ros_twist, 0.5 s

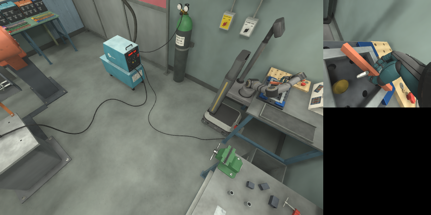R 298 198 254, 0 0 -100, -45 89 0, 27, tips 13 20 104, 17 59 106, 3 59 105. Base. Camera -41 -1404 1325, -36 43 -83, 78 63 -2

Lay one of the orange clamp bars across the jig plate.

twist: {linear: {x: -0.002, y: -0.001, z: -0.001}, angular: {x: 0.01, y: -0.01, z: 0.02}}
gripper: {position: 0.019}
thumb: {thumb_x: 0.000, thumb_y: 0.011, thumb_z: 0.000}
index: {index_x: 0.000, index_y: -0.013, index_z: 0.000}
middle: {middle_x: 0.000, middle_y: -0.011, middle_z: 0.000}
cmd_vel: {linear: {x: 0.000, y: 0.000}, angular: {z: 0.000}}
